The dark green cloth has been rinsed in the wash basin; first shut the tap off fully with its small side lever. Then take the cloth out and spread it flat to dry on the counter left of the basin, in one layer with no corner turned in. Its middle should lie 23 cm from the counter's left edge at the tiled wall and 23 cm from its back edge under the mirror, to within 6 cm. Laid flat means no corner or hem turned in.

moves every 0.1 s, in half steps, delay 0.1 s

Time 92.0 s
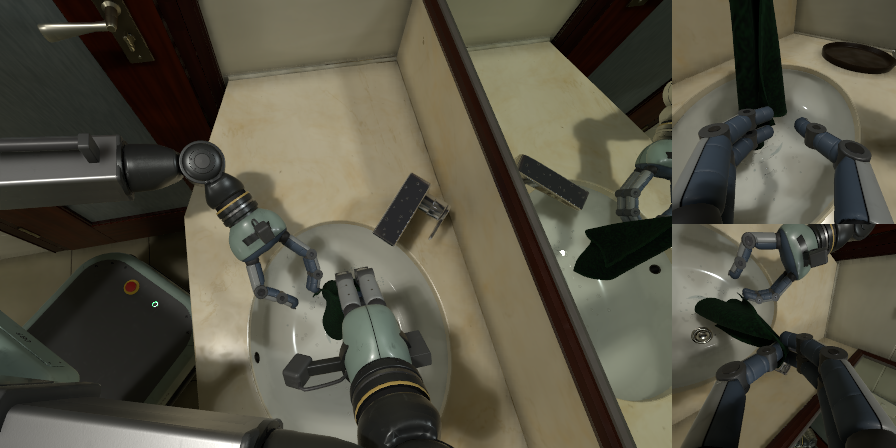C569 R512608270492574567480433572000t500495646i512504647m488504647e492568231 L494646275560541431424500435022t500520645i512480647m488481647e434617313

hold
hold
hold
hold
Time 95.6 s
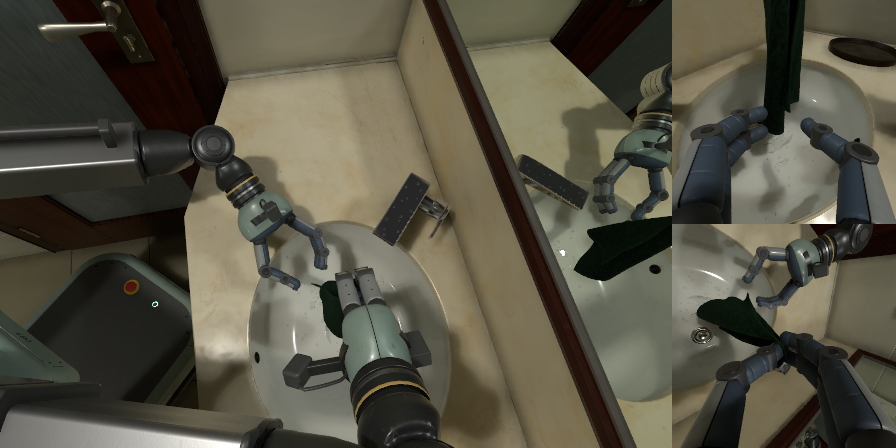C569 R512608270492574567480433572000t500495646i512504647m488504647e492568231 L496650284560541431424500435036t500527645i512474647m488474647e436620320

hold
hold
hold
hold
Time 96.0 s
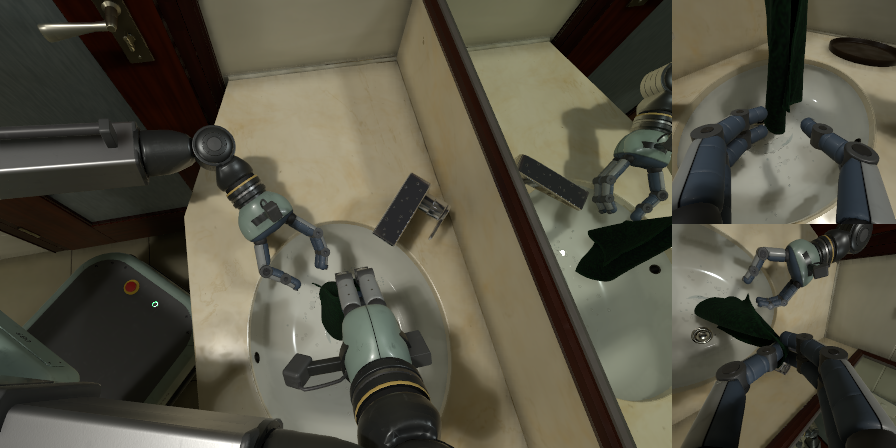C569 R512608270492574567480433572000t500495646i512504647m488504647e492568231 L496650284560541431424500435036t500527645i512474647m488474647e436620320

hold
hold
hold
hold
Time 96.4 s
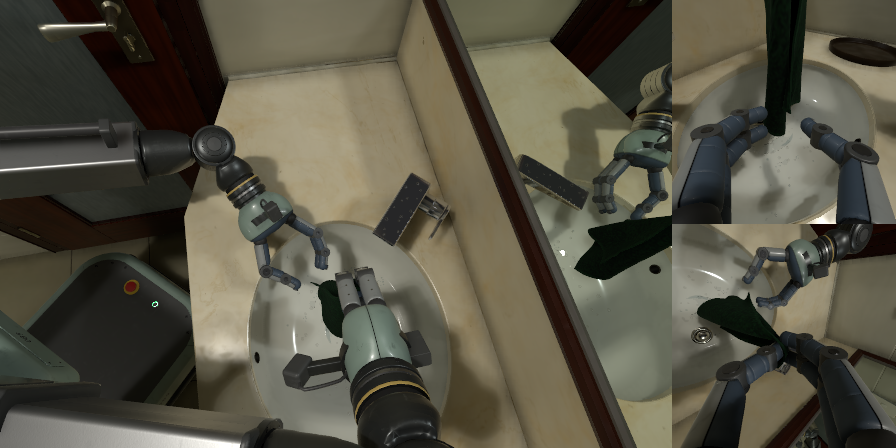C569 R512608270492574567480433572000t500495646i512504647m488504647e492568231 L496650284560541431424500435036t500527645i512474647m488474647e436620320

hold
hold
hold
hold
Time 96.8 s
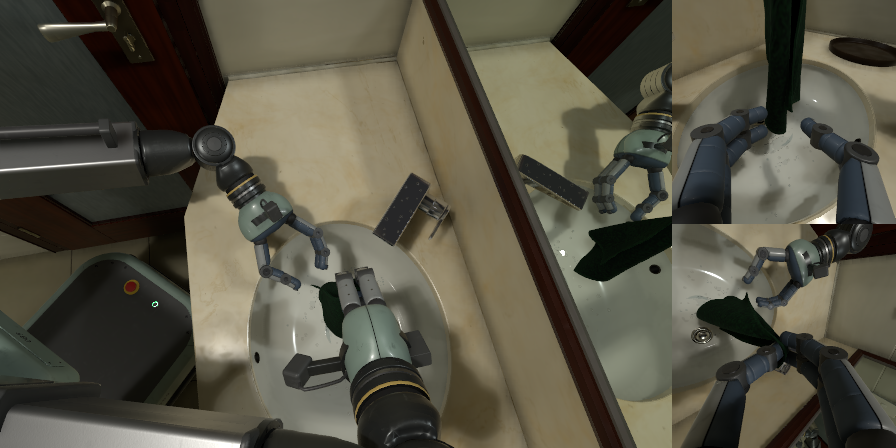C569 R512608270492574567480433572000t500495646i512504647m488504647e492568231 L496650284560541431424500435036t500527645i512474647m488474647e436620320

hold
hold
hold
hold
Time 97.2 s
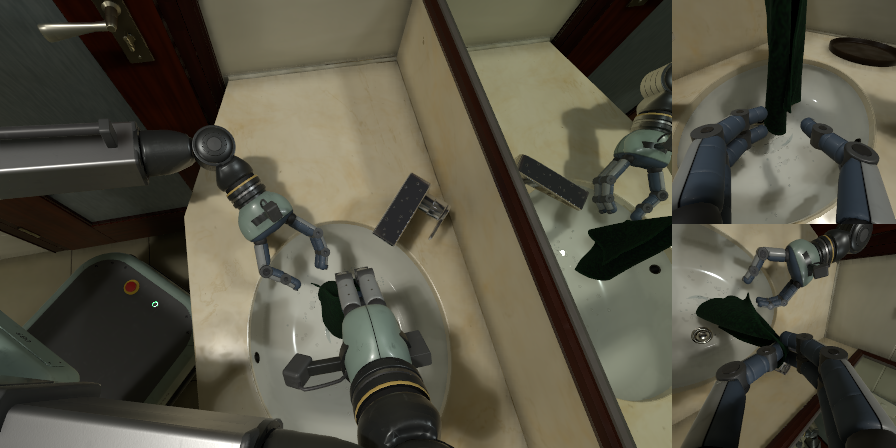C569 R512608270492574567480433572000t500495646i512504647m488504647e492568231 L496650284560541431424500435036t500527645i512474647m488474647e436620320

hold
hold
L497496495497494497500t500498500i500502500m500502500
L495494487492486492500t500492498i500506498m500506498
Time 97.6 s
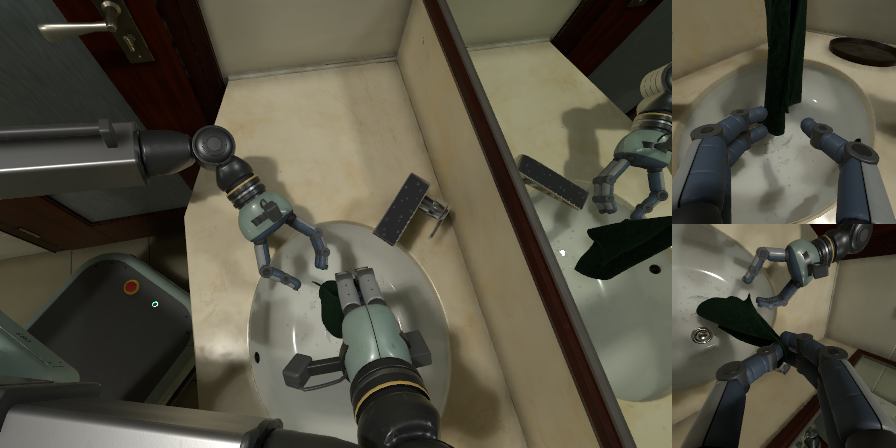C569 R512608270492574567480433572000t500495646i512504647m488504647e492568231 L496650284560541431424500435036t500527645i512474647m488474647e436620320

L494492480490480490500t500495500i500505500m500505500
L497492477488478487500t500496499i500504499m500504499
L504492480490480490500t500490497i500509498m500509498
L510494484492484492500t500497501i500504501m500504501
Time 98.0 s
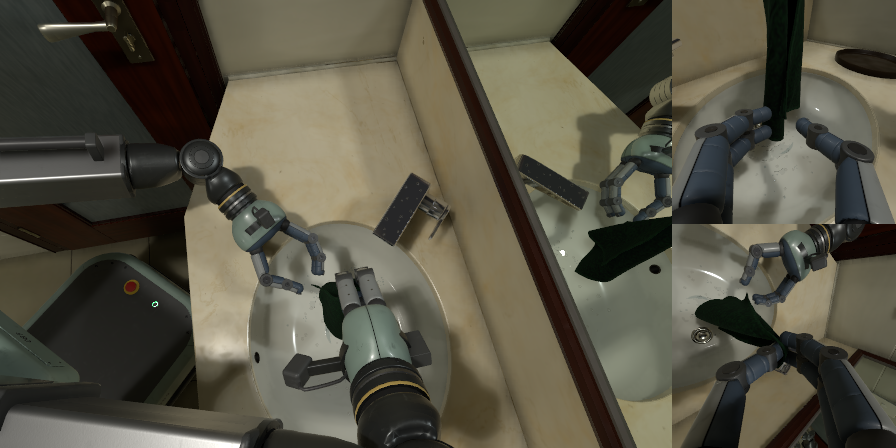C569 R512608270492574567480433572000t500495646i512504647m488504647e492568231 L496649281568534435431500427025t500522645i512479646m488479646e431622316

L515494487t500500501i500500501m500500501
L515496489497496497500t500497500i500503500m500503500
L511498494498498498500t500501501i500499500m500499500
Lt500495499i500505499m500505499
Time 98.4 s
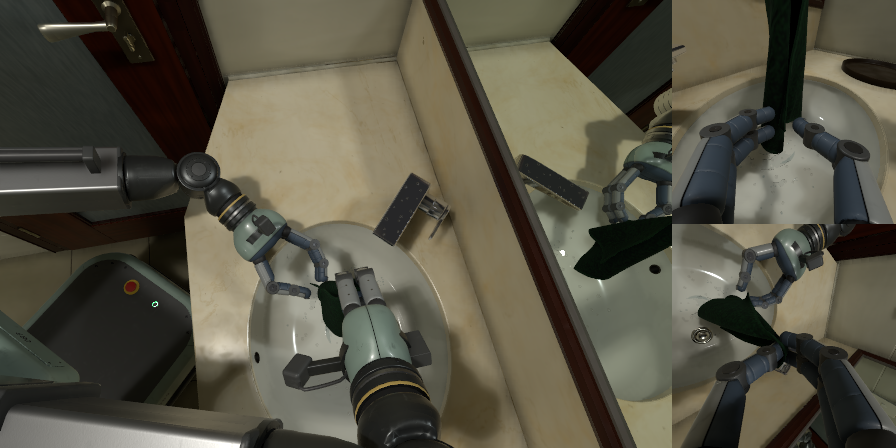C569 R512608270492574567480433572000t500495646i512504647m488504647e492568231 L499648279573530438435500424017t500517644i512483646m488483646e430623312

Lt500502501i500499501m500499501
hold
hold
hold
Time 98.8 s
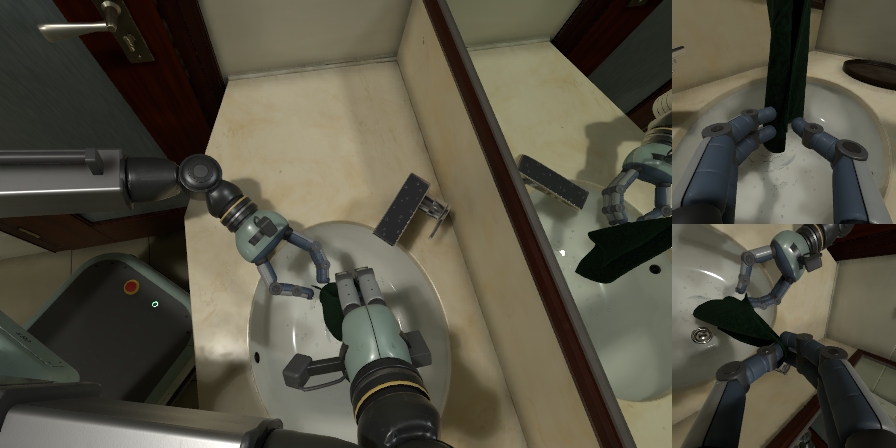C569 R512608270492574567480433572000t500495646i512504647m488504647e492568231 L499648279573529438435500424017t500518645i512483647m488483647e431624312

hold
hold
hold
hold
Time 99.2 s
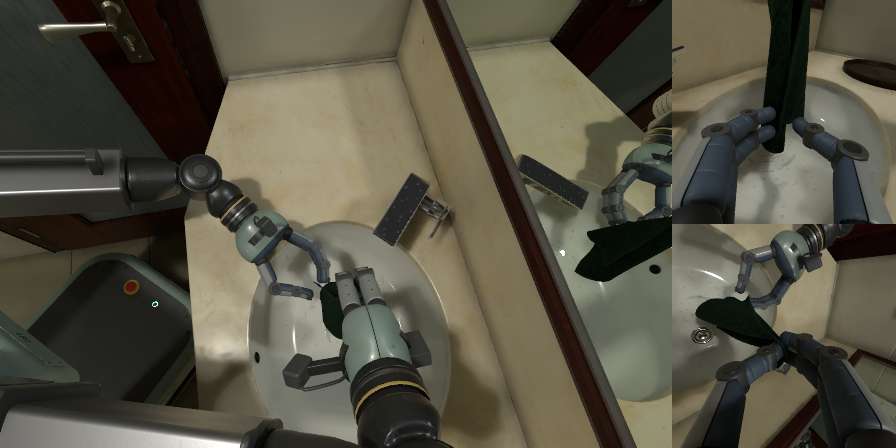C569 R512608270492574567480433572000t500495646i512504647m488504647e492568231 L499648279573529438435500424018t500518645i512483647m488483647e431624312

hold
hold
hold
hold
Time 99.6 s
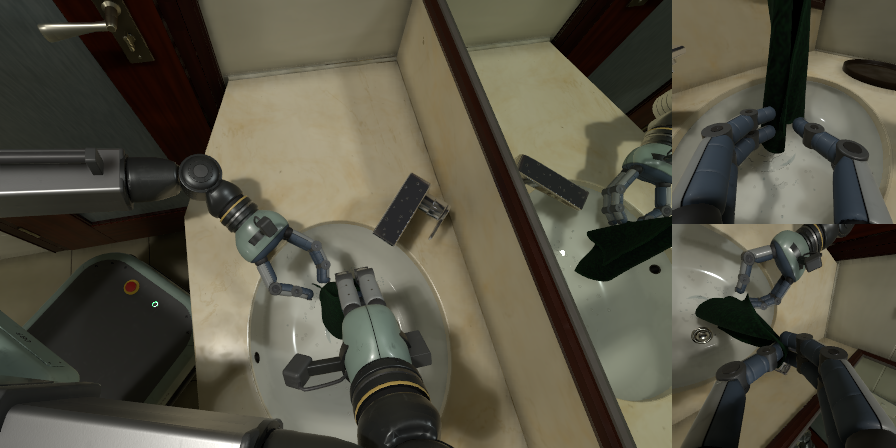C569 R512608270492574567480433572000t500495646i512504647m488504647e492568231 L499648279573529438435500424018t500518645i512483647m488483647e431624312

hold
hold
hold
hold
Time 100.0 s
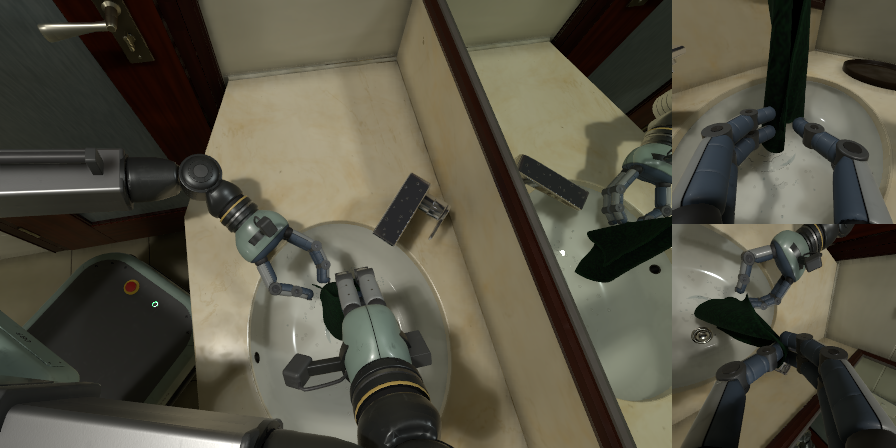C569 R512608270492574567480433572000t500495646i512504647m488504647e492568231 L499648279573529438435500424018t500518645i512483647m488483647e431624312

hold
hold
hold
hold
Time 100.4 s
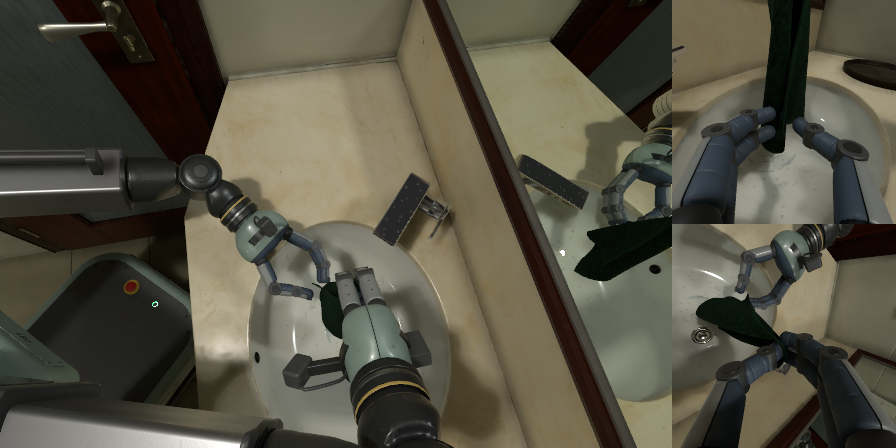C569 R512608270492574567480433572000t500495646i512504647m488504647e492568231 L499648279573529438435500424018t500518645i512483647m488483647e431624312

hold
hold
hold
L498500498500486500500t500499500i500501500m500501500
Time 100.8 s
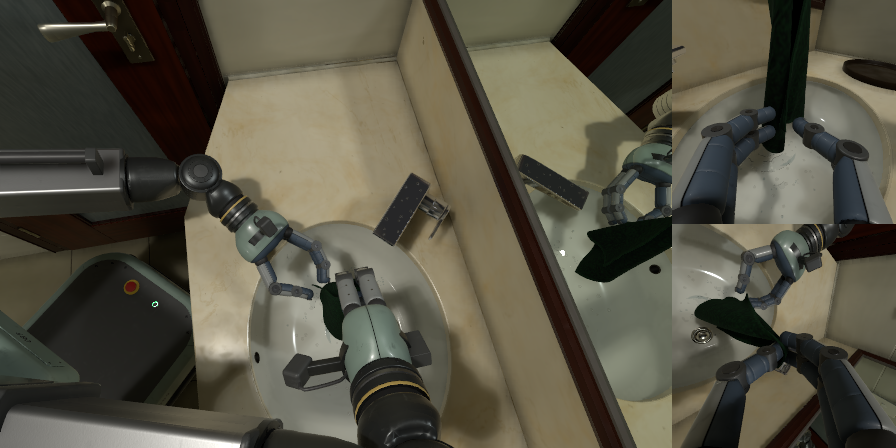C569 R512608270492574567480433572000t500495646i512504647m488504647e492568231 L499648279573529438435500424018t500518645i512483647m488483647e431624312

L499500494500472500500t500497499i500503499m500503499
L500502490500460500500t500497500i500503500m500503500
L500502492500458500500t500494498i500506498m500506498
L501502496500466500500t500497501i500504500m500504500
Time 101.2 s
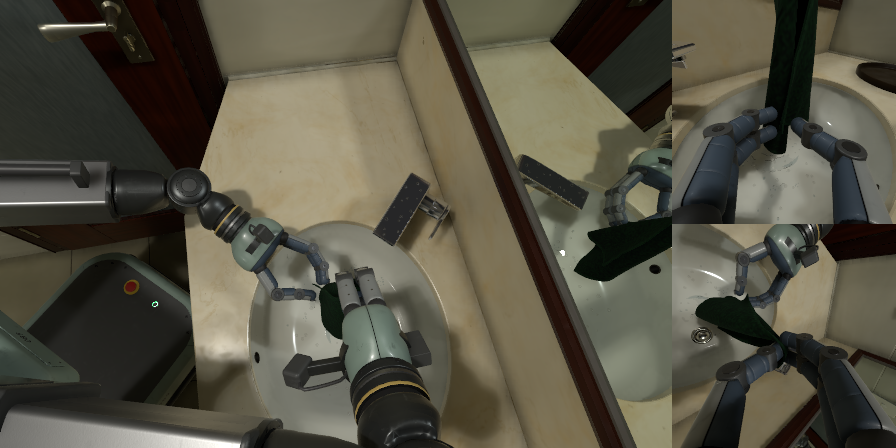C569 R512608270492574567480433572000t500495646i512504647m488504647e492568231 L500649278581530449447500415013t500516645i512485646m488485646e427624307

L500500500500476500500t500497501i500504500m500504500
L499498504t500498501i500503501m500503501
L499498506t500496500i500504500m500504500
Lt500495500i500504500m500504500
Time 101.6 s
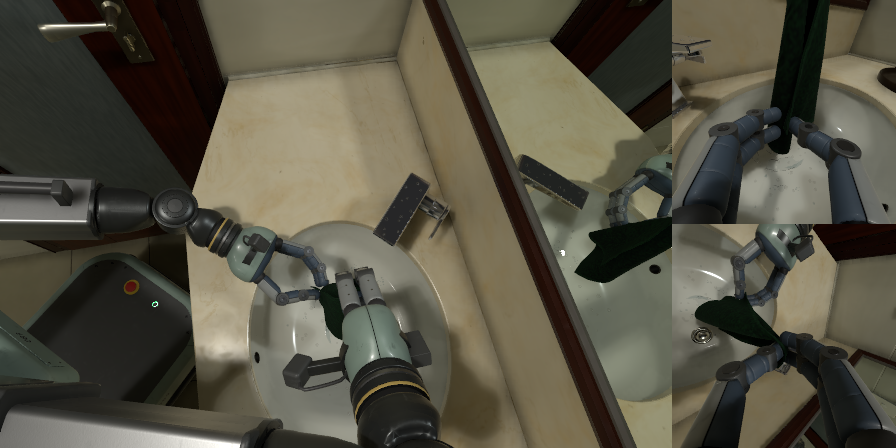C569 R512608270492574567480433572000t500495646i512504647m488504647e492568231 L500649278587530460458500409005t500512645i512489646m488490646e423624300

Li500505500m500505500
Lt500496500i500504500m500504500
Lt500495500i500505500m500505500
Lt500495500i500505500m500505500
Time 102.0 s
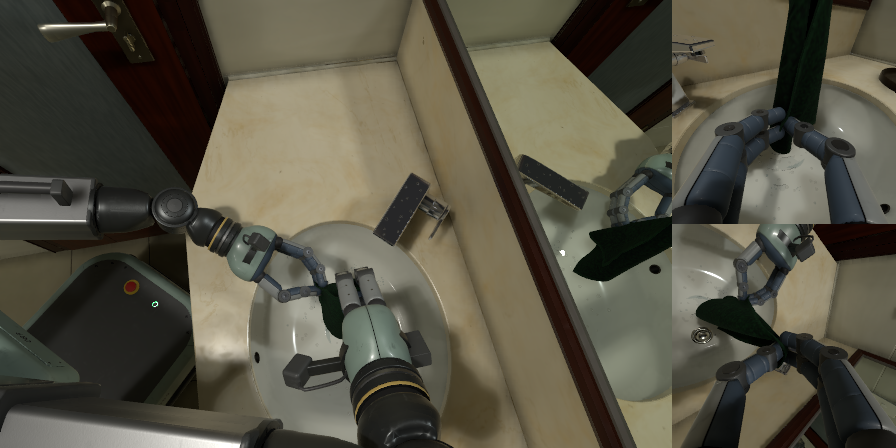C569 R512608270492574567480433572000t500495646i512504647m488504647e492568231 L500649278587530460459500409000t500508646i512493647m488494647e423624300

Lt500494500i500506500m500505500
Lt500493497i500507497m500504498
Lt500481490i500516492m500512493
Lt500472482i500524487m500520489
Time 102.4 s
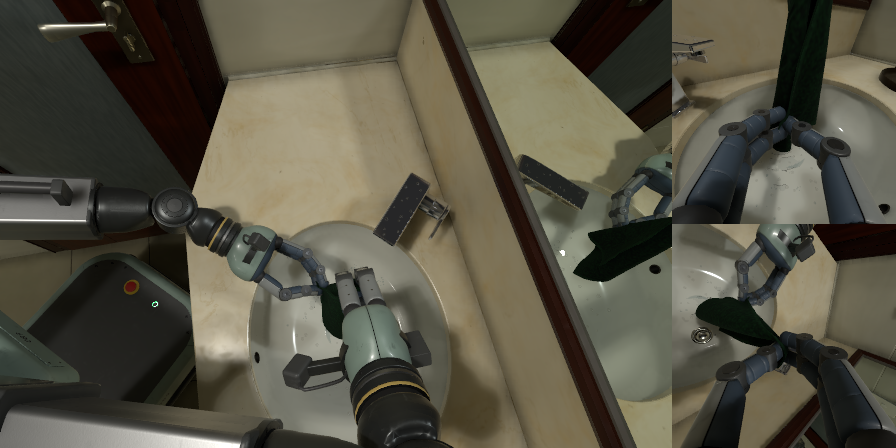C569 R512608270492574567480433572000t500495646i512504647m488504647e492568231 L500649278587530460459500409000t500506647i512494648m488498647e423624300

Lt500471481i500525486m500521488
Lm500519490
hold
hold
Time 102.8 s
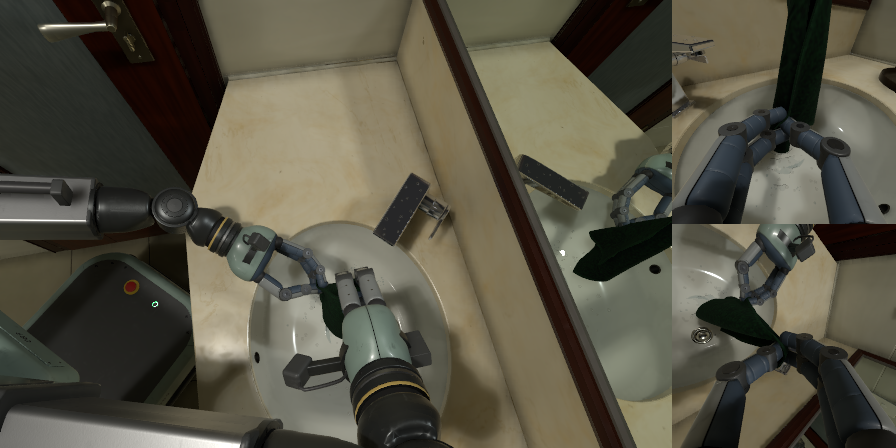C569 R512608270492574567480433572000t500495646i512504647m488504647e492568231 L500649278587530460459500409000t500504646i512494647m488502645e423624300

hold
hold
hold
hold
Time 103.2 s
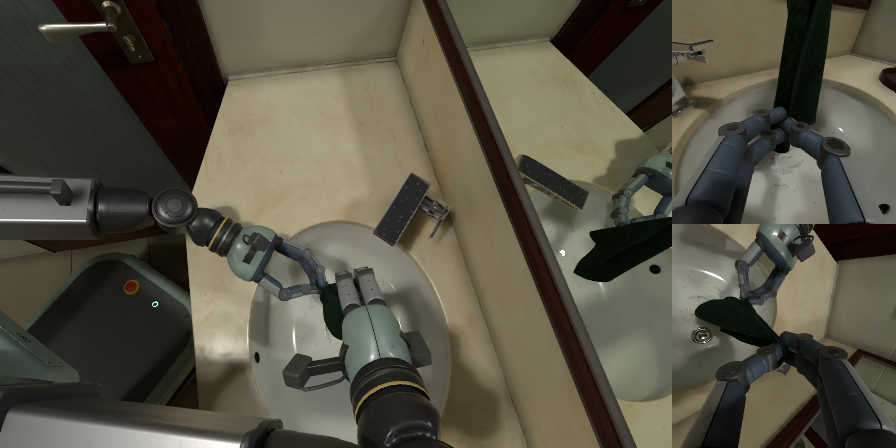C569 R512608270492574567480433572000t500495646i512504647m488504647e492568231 L500649278587530460459500409000t500504646i512494647m488502645e423624300

hold
hold
hold
hold
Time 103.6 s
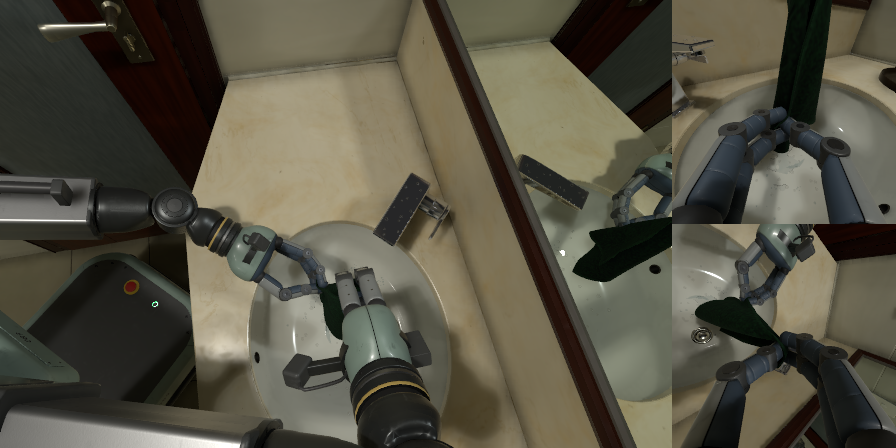C569 R512608270492574567480433572000t500495646i512504647m488504647e492568231 L500649278587530460459500409000t500504646i512494647m488502645e423624300

hold
hold
hold
hold
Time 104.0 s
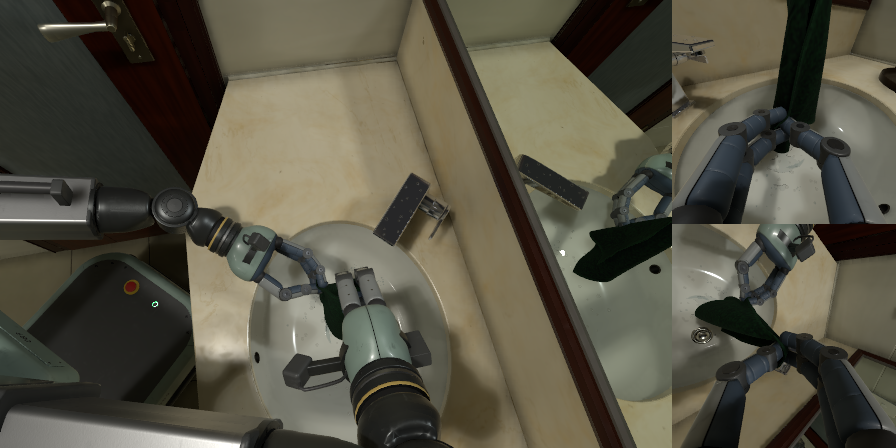C569 R512608270492574567480433572000t500495646i512504647m488504647e492568231 L500649278587530460459500409000t500504646i512494647m488502645e423624300

hold
hold
R498496502500504502500 L490490508502498500500
R498494502501510504500 L482482517508496502500
